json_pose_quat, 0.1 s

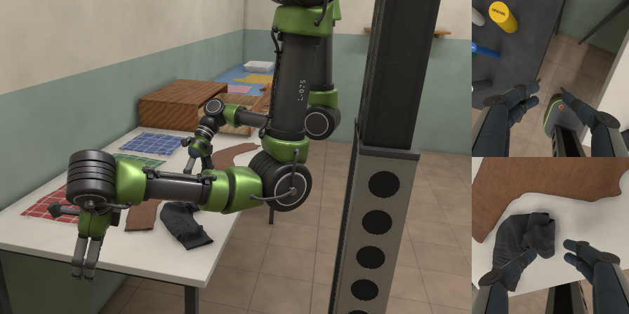R 402 -188 82, 5 13 -99, -37 -92 -14, 41, tips 0 -30 146, 12 28 147, -12 28 147. L 433 373 150, 20 6 -98, 26 -97 0, 34, tips 0 26 145, 12 -25 147, -12 -25 147. Base. Camera 21 938 642, 20 -91 -37, -97 -23 3
{"right": {"position": [0.402, -0.188, 0.082], "rotation": [0.070, -0.980, 0.188, -0.014], "gripper": 0.041, "thumb": [0.000, -0.030, 0.146], "index": [0.012, 0.028, 0.147], "middle": [-0.012, 0.028, 0.147]}, "left": {"position": [0.433, 0.373, 0.150], "rotation": [0.014, -0.986, -0.130, -0.105], "gripper": 0.034, "thumb": [0.000, 0.026, 0.145], "index": [0.012, -0.025, 0.147], "middle": [-0.012, -0.025, 0.147]}, "base": [0.000, 0.000, 0.000]}

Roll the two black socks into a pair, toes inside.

{"right": {"position": [0.403, -0.186, 0.074], "rotation": [0.084, -0.979, 0.188, -0.018], "middle": [-0.012, 0.029, 0.147]}}
